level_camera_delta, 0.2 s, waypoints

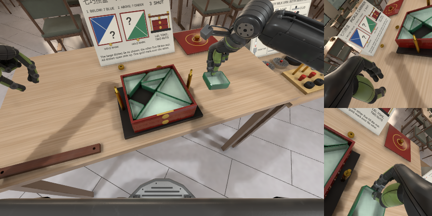R 193 367 427, 3 98 -19, -11 19 98, 0, tips 15 39 124, 23 52 126, 7 53 125, -10 43 56, -22 42 51. L -367 275 277, 0 100 0, -37 0 -93, 19, tips 15 -30 124, 24 -64 125, 7 -64 126, -10 -40 66, -22 -39 60. Base. Head 0 55. Camera 499, 0 82 57, 100 0 0

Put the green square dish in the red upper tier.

R481477481501507500500t502519493i498490496m499491495r500500500l500500500 L500500500500500500499t500500500i500500500m500499500r500500500l501500500 B500500500
